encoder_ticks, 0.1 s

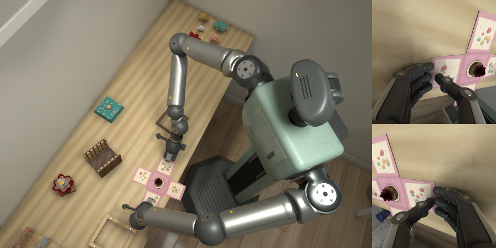R joints 48 60 -102 117 -24 -35 -108, 367 -191 17, 26 27 -93, -64 -67 -37, 0, tips 0 -8 143, 23 7 145, 0 7 145, -23 7 145. L joints 79 -3 -141 51 -30 39 -150, 545 -4 20, -25 -27 -93, -64 -68 37, 4, tips 0 10 144, 23 -9 146, 0 -11 147, -23 -9 146. Torso joints 909. Base. Camera 628 201 1494, -25 -33 -91, -92 38 12
2595,2734,890,3377,1776,1654,818,0,0,-8,143,23,7,145,0,7,145,-23,7,145,2952,2016,445,2626,1702,2489,341,4,0,10,144,23,-9,146,0,-11,147,-23,-9,146,909,0,0,2048

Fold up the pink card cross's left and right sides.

2597,2726,894,3371,1771,1655,824,4,0,-11,145,23,11,148,0,10,147,-23,12,148,2950,2015,448,2631,1702,2485,344,5,0,11,145,23,-10,147,0,-11,148,-23,-10,147,909,0,0,2048
